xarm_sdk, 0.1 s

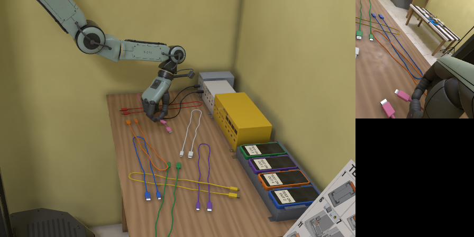R 547 -56 39, 7 -9 -99, -90 -44 -2, 0, tips 22 48 130, 25 63 132, 8 53 80, -13 50 71. Base. Camera 123 -1372 830, 31 81 -49, 94 -33 5
arm.set_servo_cartesian([547.4, -55.5, 38.8, -179.0, -6.4, -63.7])
arm.set_gripper_position(0)
arm.move_thumb(22.1, 47.5, 129.6)
arm.move_index(24.9, 63.4, 131.8)
arm.move_middle(8.2, 52.6, 79.8)
arm.move_ring(-13.5, 49.6, 71.2)
base.move(0.0, 0.0, 0.0)

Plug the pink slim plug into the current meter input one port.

arm.set_servo_cartesian([556.8, -60.2, 47.9, -179.1, -6.7, -61.9])
arm.move_thumb(26.1, 68.3, 116.5)
arm.move_index(29.9, 43.6, 117.5)
arm.move_middle(8.2, 52.6, 77.1)
arm.move_ring(-13.5, 50.3, 68.6)
base.move(0.2, 0.0, 0.0)
